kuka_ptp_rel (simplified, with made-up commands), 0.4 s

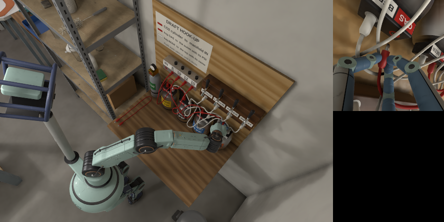R joints 43 41 62 -112 -54 1, 649 -371 284, 80 20 -57, -23 97 2, 6, tips 0 -22 145, 5 1 147, -4 3 147. Torso joints 227. Base. Camera 4 -505 1444, 36 33 -87, 68 -74 0

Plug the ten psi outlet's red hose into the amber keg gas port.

PTP_REL {A1 -0.37, A2 0.29, A3 -0.28, A4 -2.15, A5 0.59, A6 4.44}
GRIP(39.2)
